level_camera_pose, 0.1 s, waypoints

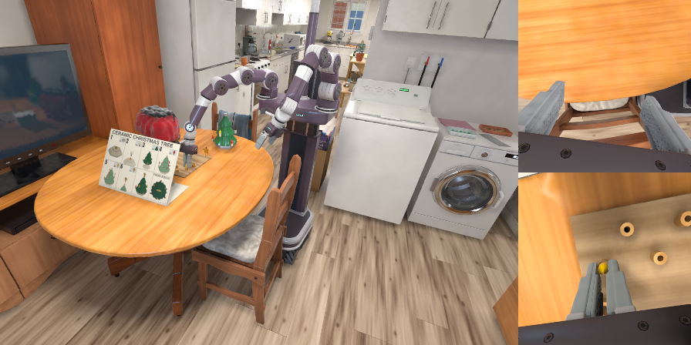R -371 781 1395, -10 96 -25, -92 1 39, 12. L 59 536 1210, -40 90 20, 60 9 79, 94. Base. Camera 822, 3 50 87, 100 -6 0
R407695599490596475408501539012 L515634553460590520560509579094 B500500500

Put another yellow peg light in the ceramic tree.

R407689599490596475408501540000
